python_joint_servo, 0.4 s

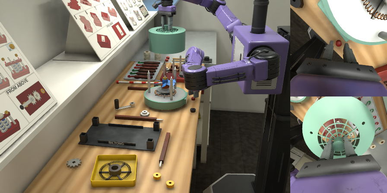R joints 148 58 55 91 68 135 -74, 470 -357 319, 0 0 -100, 79 -62 0, 35. L joints 84 16 88 115 48 108 97, 333 -37 34, 0 0 -100, 55 -84 0, 33. Torso joints 729. Base. Camera 467 1473 704, 7 -91 -41, -100 -6 -3
right.servo_j([2.584, 1.016, 0.955, 1.588, 1.185, 2.348, -1.299])
right.gripper.move(0.035)
left.servo_j([1.462, 0.280, 1.533, 2.002, 0.844, 1.887, 1.699])
left.gripper.move(0.033)
torso.move(0.729)
base.move(0.000, 0.000, 0.000)

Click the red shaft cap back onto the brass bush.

right.servo_j([2.587, 1.015, 0.955, 1.588, 1.184, 2.351, -1.299])
right.gripper.move(0.025)
left.servo_j([1.430, 0.280, 1.502, 1.994, 0.815, 1.853, 1.712])
